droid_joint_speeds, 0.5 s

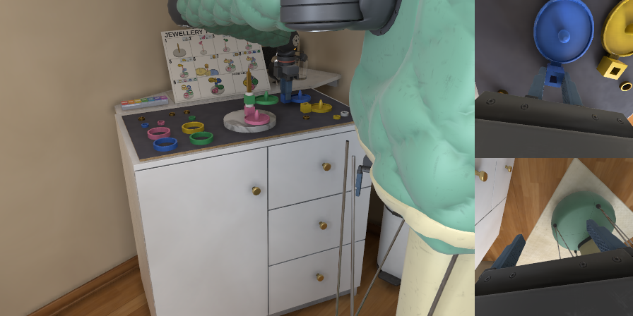R joints 34 42 -79 120 -130 82 -71, 442 -83 656, -14 10 -98, -56 -83 0, 110. L joints 84 25 -105 76 88 -71 -24, 909 95 848, 0 0 -100, -97 -25 -1, 28. Torso joints 726. Camera -634 472 1329, 90 -11 -42, -13 -99 -3

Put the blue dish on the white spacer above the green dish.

[0.00, 0.00, 0.00, -0.01, 0.00, -0.01, -0.01, 0.00, 0.19, 0.33, 0.01, 0.48, 0.04, -0.13, 1.15, 0.82, 0.006]
